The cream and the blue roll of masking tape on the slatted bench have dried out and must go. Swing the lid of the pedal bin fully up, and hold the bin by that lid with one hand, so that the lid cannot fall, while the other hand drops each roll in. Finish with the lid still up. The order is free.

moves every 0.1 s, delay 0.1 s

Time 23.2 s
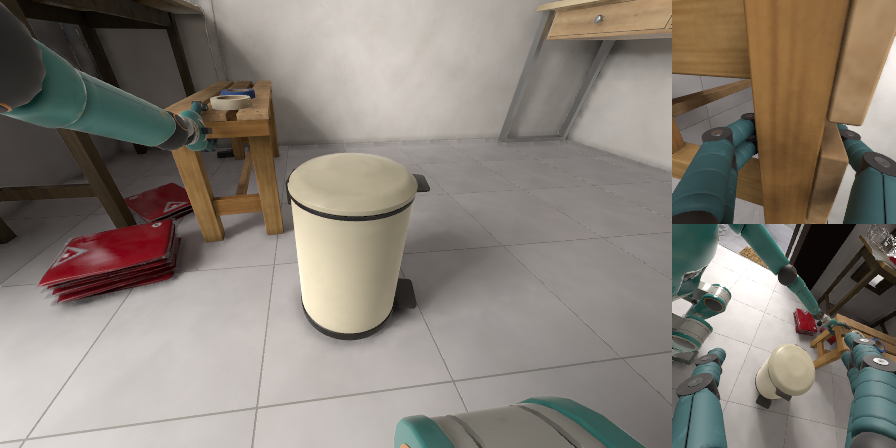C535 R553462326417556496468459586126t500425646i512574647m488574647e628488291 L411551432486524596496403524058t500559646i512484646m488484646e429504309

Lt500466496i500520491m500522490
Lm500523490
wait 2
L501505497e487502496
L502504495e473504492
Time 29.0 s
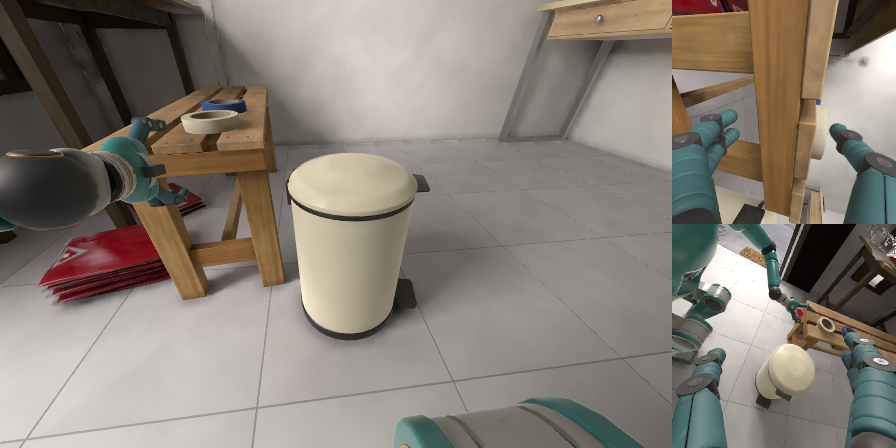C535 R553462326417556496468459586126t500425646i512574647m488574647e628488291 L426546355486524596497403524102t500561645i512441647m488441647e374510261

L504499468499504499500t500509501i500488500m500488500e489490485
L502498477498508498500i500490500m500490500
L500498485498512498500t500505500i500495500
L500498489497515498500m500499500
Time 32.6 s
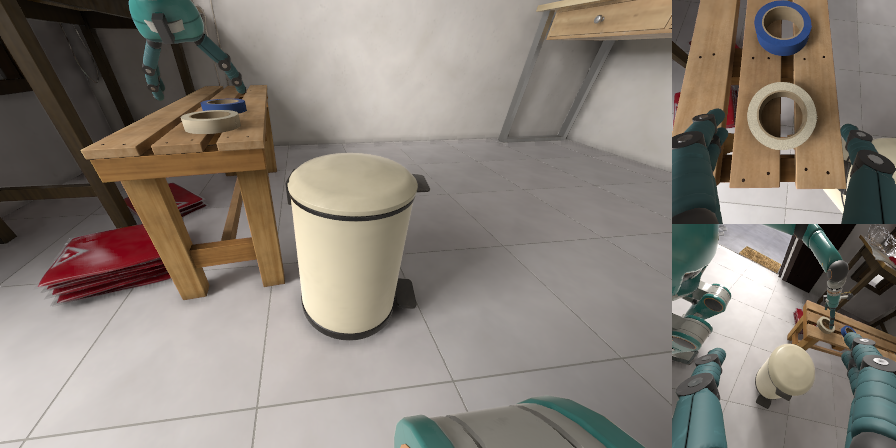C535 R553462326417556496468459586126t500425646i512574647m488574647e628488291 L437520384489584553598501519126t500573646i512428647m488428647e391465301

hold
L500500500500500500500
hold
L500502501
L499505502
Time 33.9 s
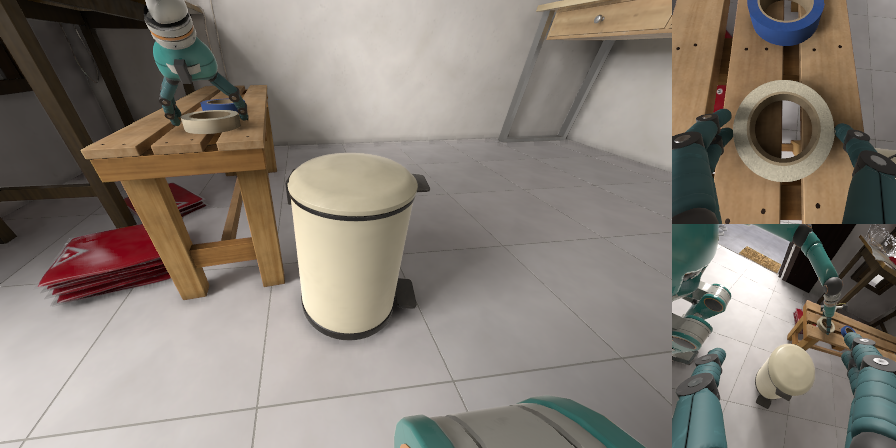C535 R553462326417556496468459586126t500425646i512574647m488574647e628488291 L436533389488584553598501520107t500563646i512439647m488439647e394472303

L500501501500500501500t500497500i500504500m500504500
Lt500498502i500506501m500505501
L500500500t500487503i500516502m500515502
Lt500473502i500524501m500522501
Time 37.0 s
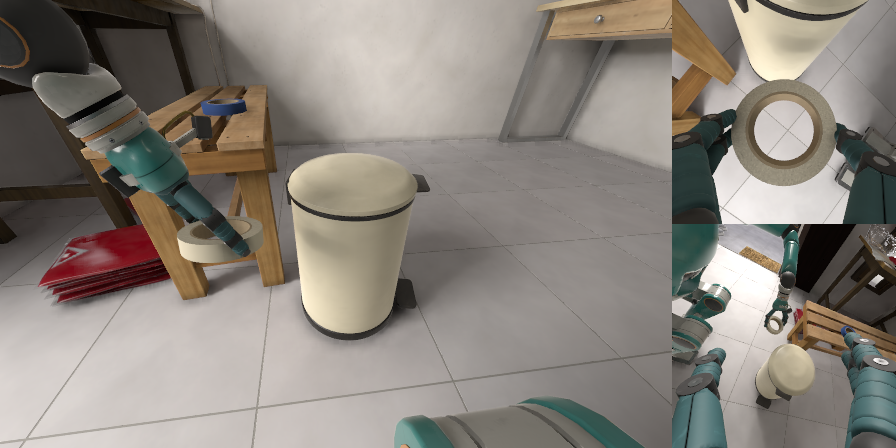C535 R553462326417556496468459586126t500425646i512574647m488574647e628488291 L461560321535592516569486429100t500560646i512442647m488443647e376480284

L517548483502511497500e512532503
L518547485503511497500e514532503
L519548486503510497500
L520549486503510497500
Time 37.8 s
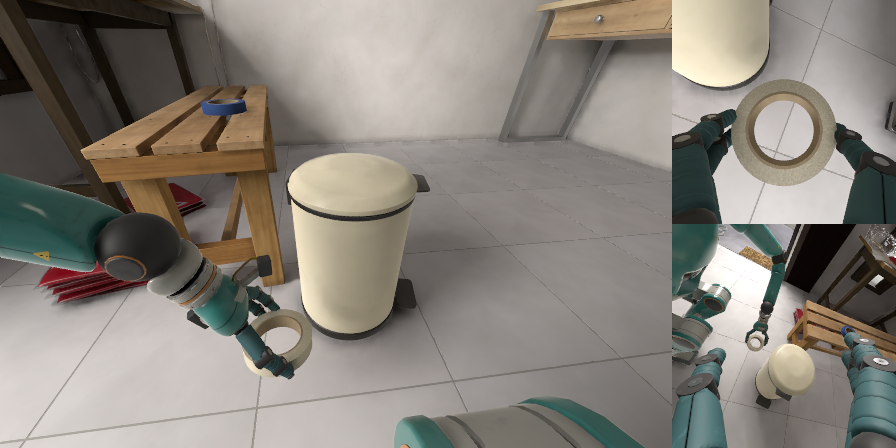C535 R553462326417556496468459586126t500425646i512574647m488574647e628488291 L479605308548587511540490409100t500560646i512442647m488443647e393514285

L525546490507508498500e530534493
L525545491507508498500
L520541493506506499500
L513537496505504500500
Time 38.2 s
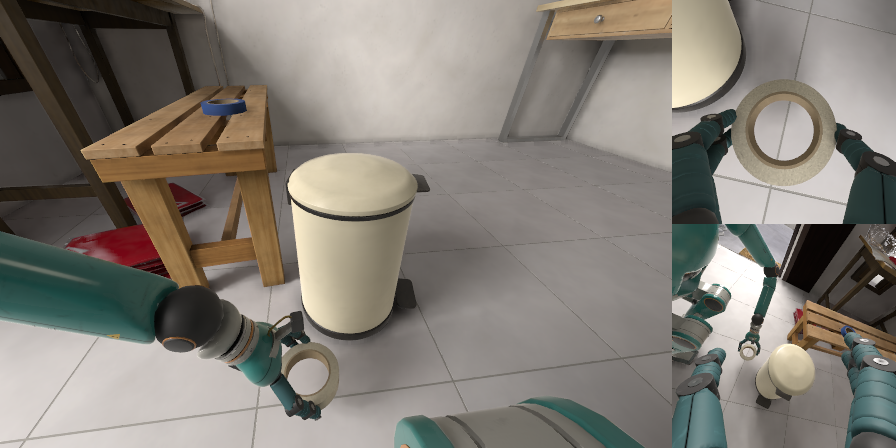C535 R553462326417556496468459586126t500425646i512574647m488574647e628488291 L490625304552584514528498404100t500560646i512442647m488443647e407528281

L506531498e520519488
L502525500t500474501i500522501m500521501e515513492
L500519500500500500500t500489501i500509501m500509501e512508496
L500514500t500501500i500499500m500499500
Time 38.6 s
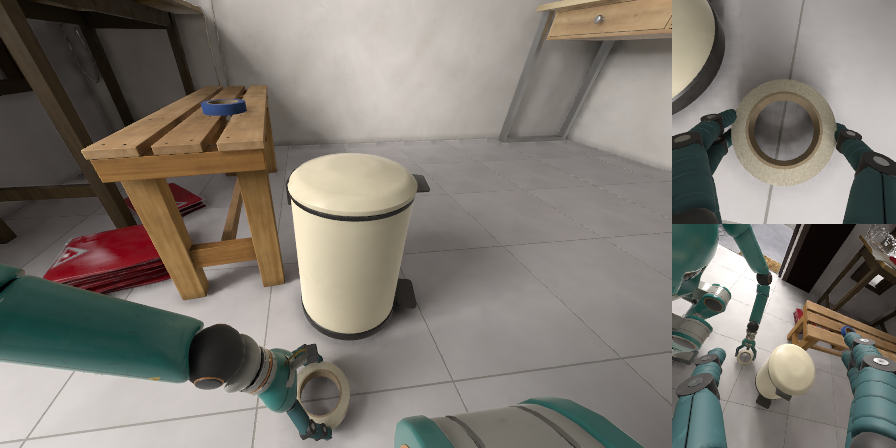C535 R553462326417556496468459586126t500425646i512574647m488574647e628488291 L493638304552584515526501403101t500561646i512442647m488443647e414535278

L500508500t500502500i500498500m500498500
Lt500502500i500497500m500497500
L499500500t500503500i500496500m500496500
Lt500506500i500491500m500491500
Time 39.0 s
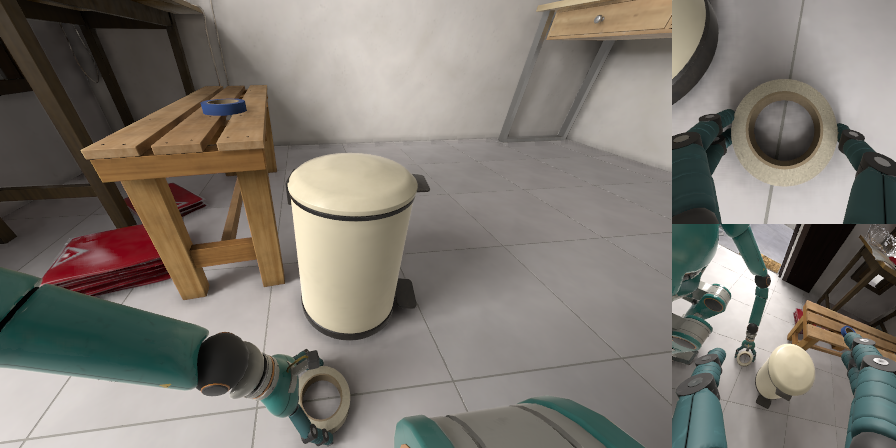C535 R553462326417556496468459586126t500425646i512574647m488574647e628488291 L493640303552584515526501403107t500564646i512439647m488440647e416535278

Lt500506500
hold
Li500499500m500498500
hold
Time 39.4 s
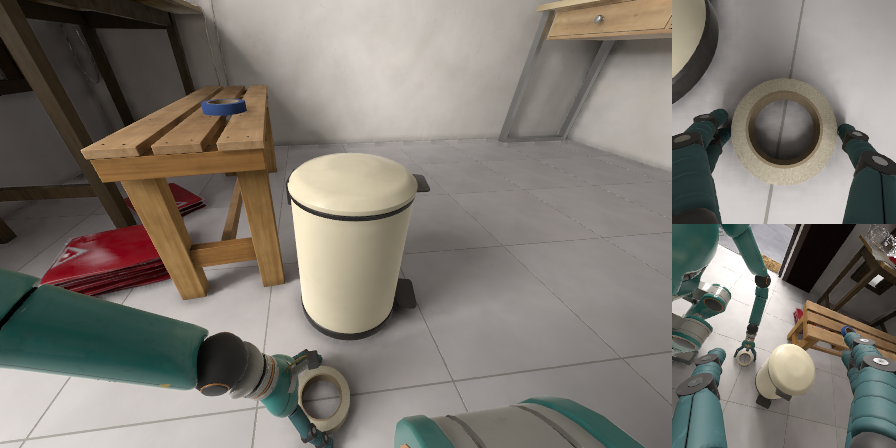C535 R553462326417556496468459586126t500425646i512574647m488574647e628488291 L493640303552584515526501403122t500570646i512431647m488431647e416535278

hold
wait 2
L500491500
L500480500t500503500i500497500m500497500
L498469501500499500500
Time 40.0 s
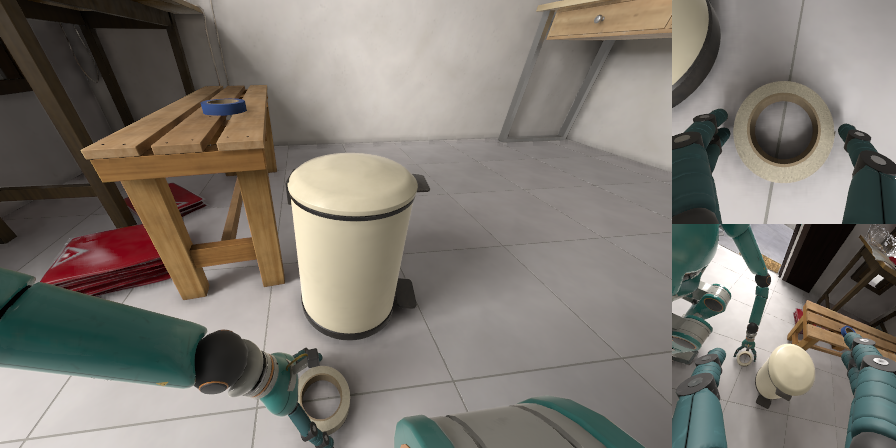C535 R553462326417556496468459586126t500425646i512574647m488574647e628488291 L493636303552584515526501403124t500571646i512430647m488430647e413534278

L496461502500498500500
L492455505499495499500
L488451508498492499500
L486450510499491499500e469478499
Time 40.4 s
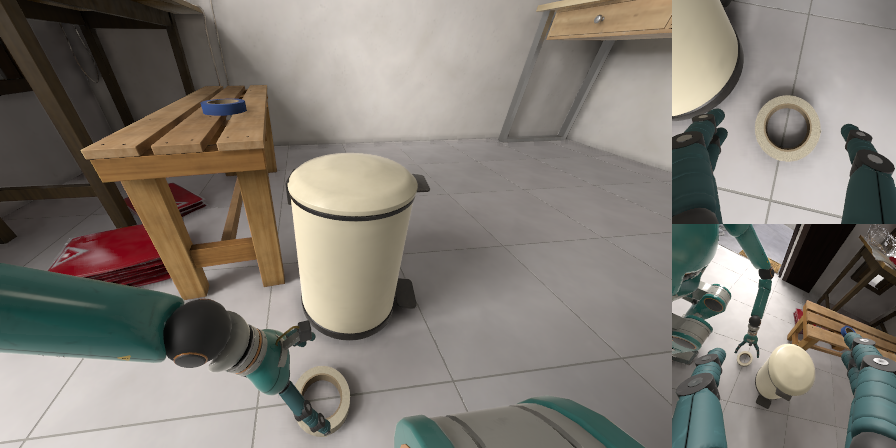C535 R553462326417556496468459586126t500425646i512574647m488574647e628488291 L489617305551584518533500406126t500574646i512428646m488428647e400528276

L486450512499491499500
L486450513499491499500
L486451514500492499500
L487451516501492499500
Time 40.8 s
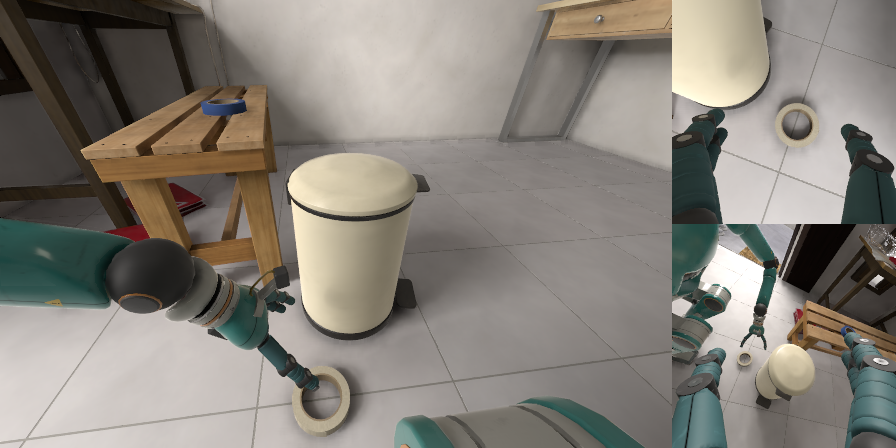C535 R553462326417556496468459586126t500425646i512574647m488574647e628488291 L483595311550584524545499411126t500574646i512428646m488428647e388518276

L488452517501492499500
L488453519502492499500
L488453521502493499500e486473506
L488453521502493499500e488471508
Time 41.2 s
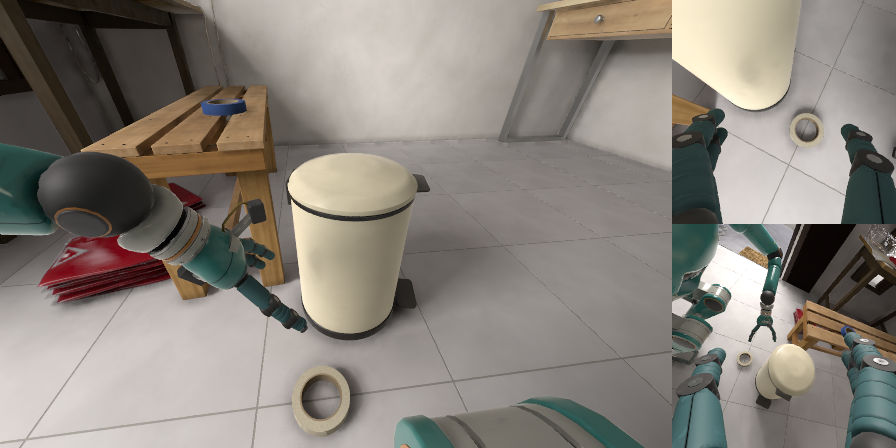C535 R553462326417556496468459586126t500425646i512574647m488574647e628488291 L477574319547582532555500416126t500574646i512428646m488428647e381507277

L488453523503493499500
L488455525503493499500
L488456526503493499500
L488456528504493499500
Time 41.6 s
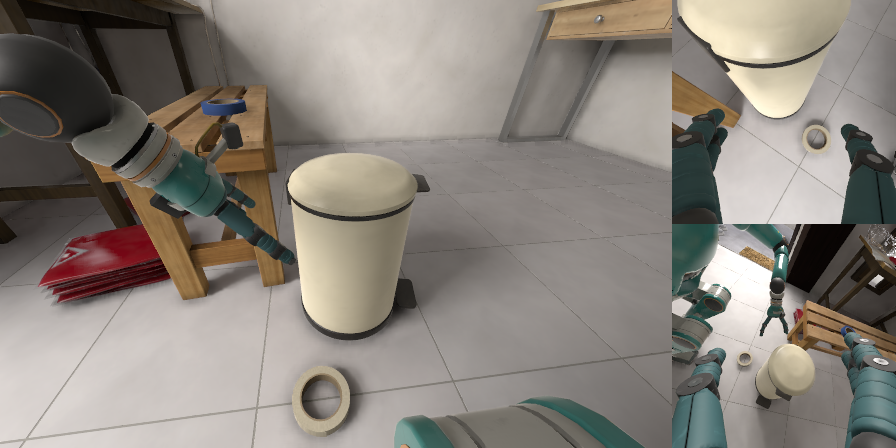C535 R553462326417556496468459586126t500425646i512574647m488574647e628488291 L473557329545580539563503422126t500574646i512428646m488428647e378499279

L488458530504492498500
L488460532504492498500e496478505
L487461533505492498500e497478505
L487463536505492498500
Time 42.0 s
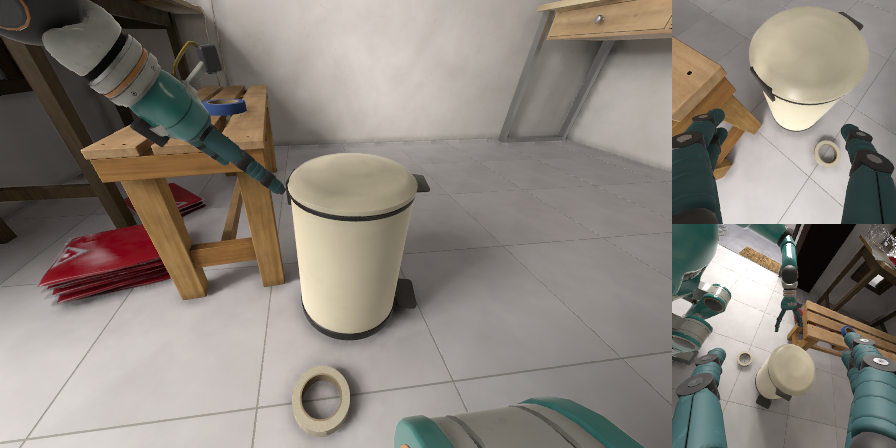C535 R553462326417556496468459586126t500425646i512574647m488574647e628488291 L466536344541576550572506431126t500574646i512428646m488428647e375487282

L486465537505492498500
L485468539505492498500
L484470541504491498500
L484474543504490498500
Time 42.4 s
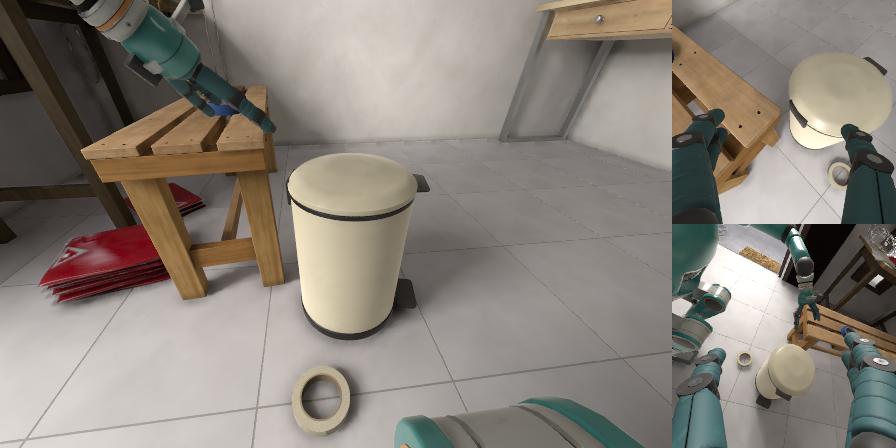C535 R553462326417556496468459586126t500425646i512574647m488574647e628488291 L460522361537571560581508441126t500574646i512428646m488428647e376481285

L483477544504490498500e507493511
L481481545504489498500e509495512
L480486546504488498500e511499513
L479491547503488498500
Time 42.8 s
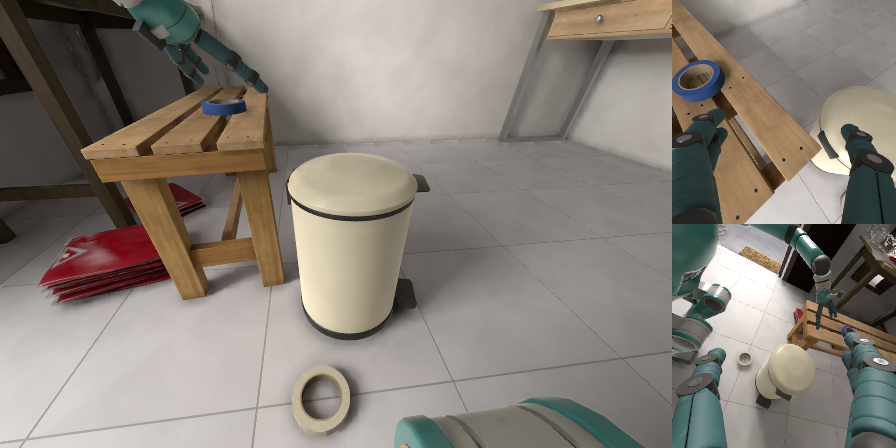C535 R553462326417556496468459586126t500425646i512574647m488574647e628488291 L453514378530567568588508454126t500574646i512428646m488428647e379480288

L478494547502487498500
L477498547501486498500
L476503547501486498500
L475508546500486499500
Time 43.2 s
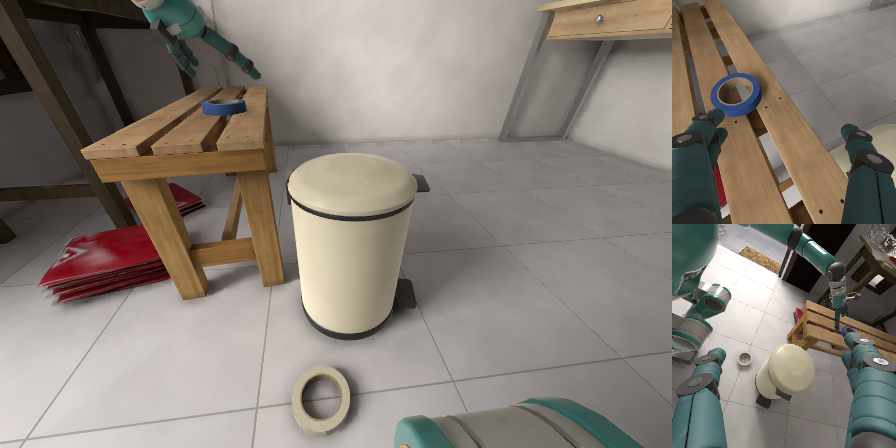C535 R553462326417556496468459586126t500425646i512574647m488574647e628488291 L441512402516565574596505474126t500574646i512428646m488428647e389481298

L474512545499485499500
L475514542499485499500
L477516539498486500500
L481514530498489501500
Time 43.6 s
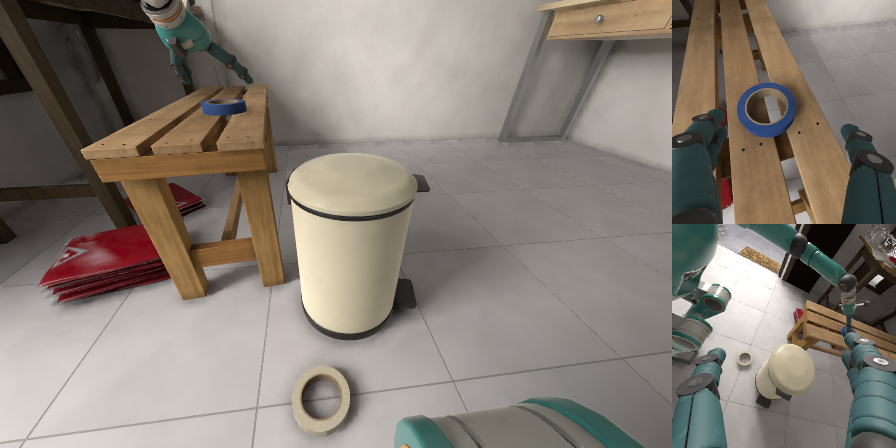C535 R553462326417556496468459586126t500425646i512574647m488574647e628488291 L430518420502567574600503495126t500574646i512428646m488428647e402482307

L487511520499492501500
L493506510500495500500
hold
hold
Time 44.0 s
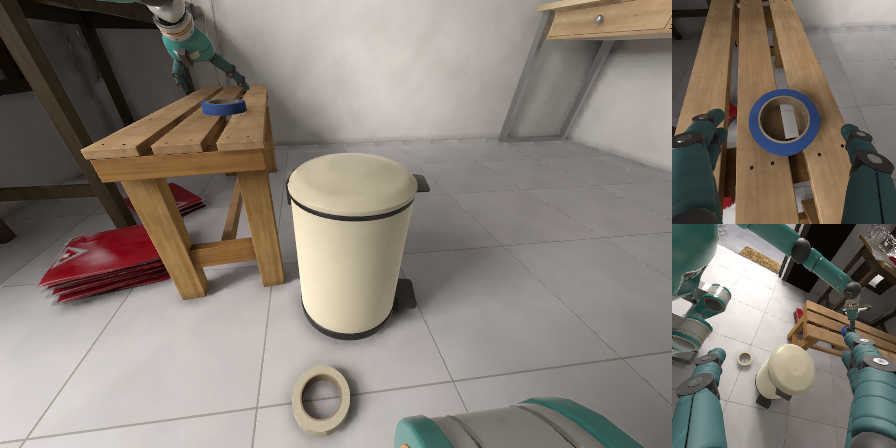C535 R553462326417556496468459586126t500425646i512574647m488574647e628488291 L426521425496568573600503503126t500574646i512428646m488428647e409482310

L500500500
L500501500
L500504502
L500509505501499500500
L500514509
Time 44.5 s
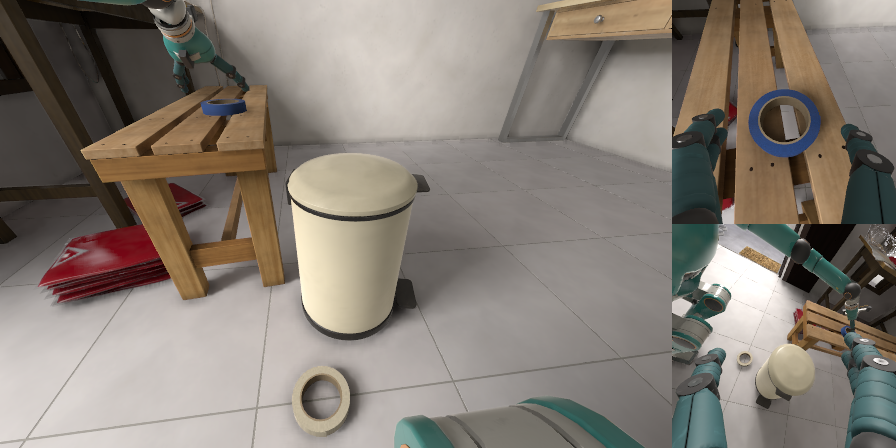C535 R553462326417556496468459586126t500425646i512574647m488574647e628488291 L426523427495567574600503504126t500574646i512428646m488428647e411483311

L500517510501498501500
L500516511
L500516511501498500500t500496500i500504500m500504500
L500514510t500488500i500512500m500512500
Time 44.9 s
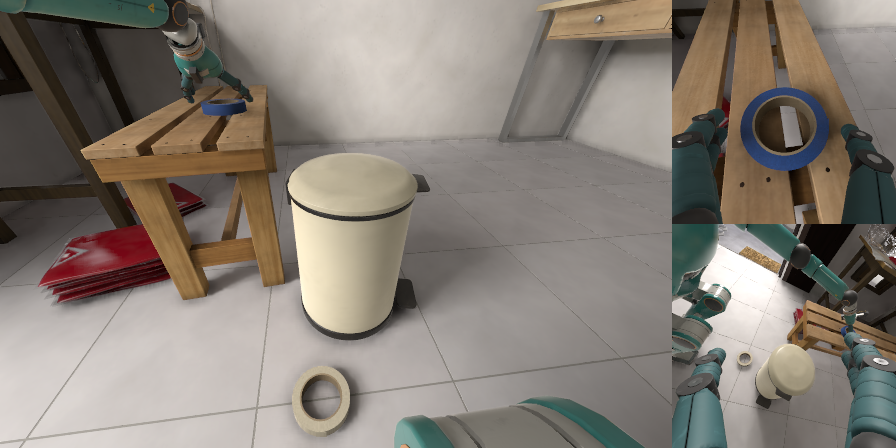C535 R553462326417556496468459586126t500425646i512574647m488574647e628488291 L426530431493566574600504506126t500573646i512429647m488429647e421484314

L500511507501499500500i500512500
L500505504t500491500i500510500m500510500
Lt500495500i500504500m500504500
Lt500497501i500503501
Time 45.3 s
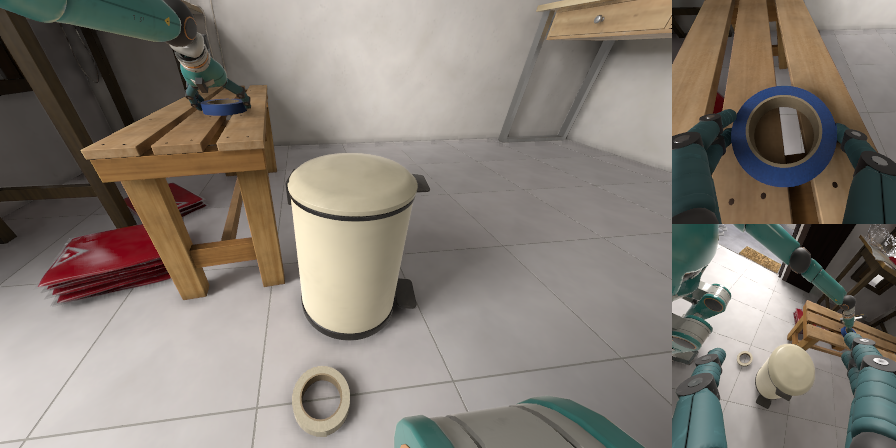C535 R553462326417556496468459586126t500425646i512574647m488574647e628488291 L426533433492566575600503507104t500562646i512441647m488440647e427484315

Lt500490503i500511502m500511502
Lt500477503i500521502m500521502
Lt500473501i500523500m500524501
Lt500471500i500524499m500526499
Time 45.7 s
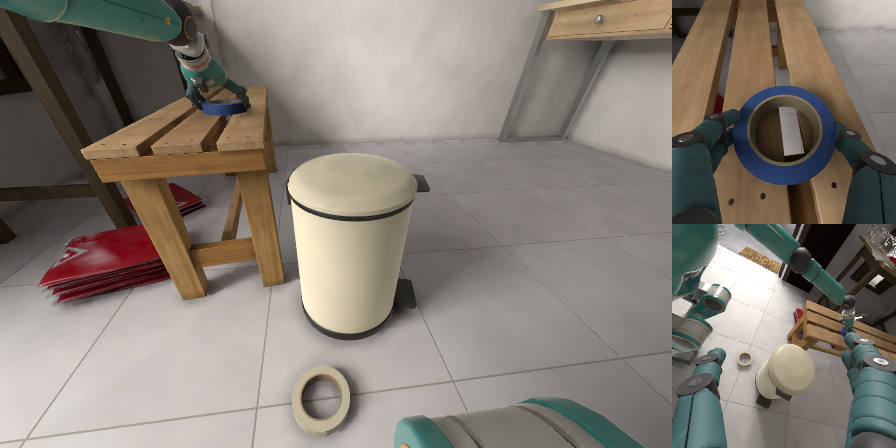C535 R553462326417556496468459586126t500425646i512574647m488574647e628488291 L426533433492566575600503507100t500561647i512445648m488442648e427484315

Lt500469499
Li500520499m500526499
Lt500469499i500515500m500528500
L500500499
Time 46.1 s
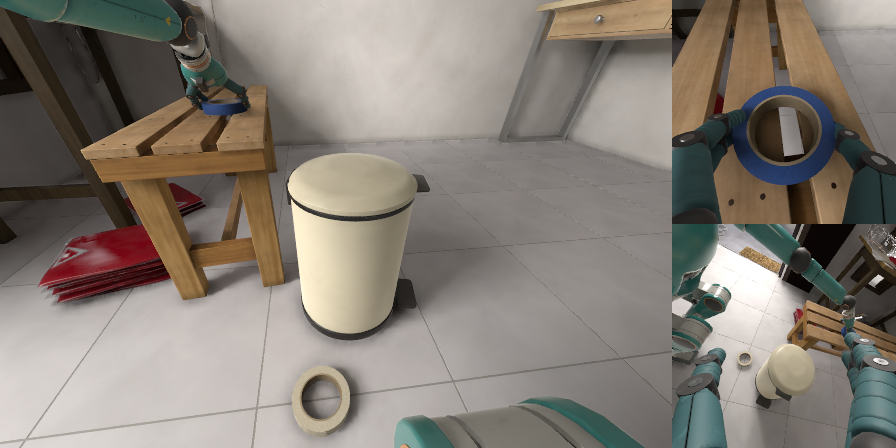C535 R553462326417556496468459586126t500425646i512574647m488574647e628488291 L426533433492565575600504507096t500559647i512450647m488442647e427484315

L499492499
L499481498
L500470493501503499500
L499466486501506498500
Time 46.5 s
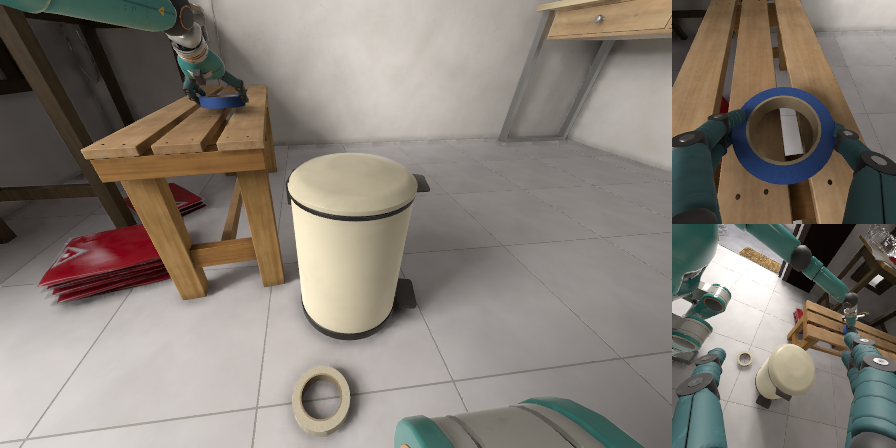C535 R553462326417556496468459586126t500425646i512574647m488574647e628488291 L426526432494565575600503506096t500559647i512450647m488441647e419483314

L497470475501508498500
L499473467501511497500
L498477460501514497500
L499479454501516497500
